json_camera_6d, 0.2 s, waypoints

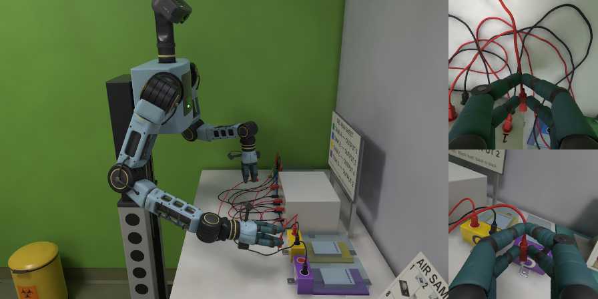R 168 263 1064, 96 15 22, 22 5 -97, 0, tips 18 -2 130, 19 7 131, -19 11 130, -19 -11 130. L 110 129 1511, 5 95 30, -16 -28 95, 0, tips 18 3 130, 19 -8 131, -19 -11 130, -19 11 130. Base. Camera 763, -2 -94 -34
{"right": {"position": [0.168, 0.263, 1.064], "rotation": [0.161, -0.987, -0.012, 0.220, 0.047, -0.974], "gripper": 0.000, "thumb": [0.018, -0.002, 0.130], "index": [0.019, 0.007, 0.131], "middle": [-0.019, 0.011, 0.130], "ring": [-0.019, -0.011, 0.130]}, "left": {"position": [0.110, 0.129, 1.511], "rotation": [-0.986, 0.098, -0.137, -0.160, -0.285, 0.945], "gripper": 0.000, "thumb": [0.018, 0.003, 0.130], "index": [0.019, -0.008, 0.131], "middle": [-0.019, -0.011, 0.130], "ring": [-0.019, 0.011, 0.130]}, "base": [0.000, 0.000, 0.000]}

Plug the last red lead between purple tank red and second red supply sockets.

{"right": {"position": [0.202, 0.266, 1.060], "rotation": [0.082, -0.982, -0.172, 0.070, 0.178, -0.981], "gripper": 0.000, "thumb": [0.018, 0.029, 0.105], "index": [0.019, -0.037, 0.090], "middle": [-0.019, -0.033, 0.094], "ring": [-0.019, 0.032, 0.094]}, "left": {"position": [0.131, 0.148, 1.460], "rotation": [-0.999, 0.049, 0.016, -0.001, -0.331, 0.943], "gripper": 0.000, "thumb": [0.018, -0.028, 0.106], "index": [0.019, 0.036, 0.091], "middle": [-0.019, 0.031, 0.094], "ring": [-0.019, -0.032, 0.093]}, "base": [0.000, 0.000, 0.000]}
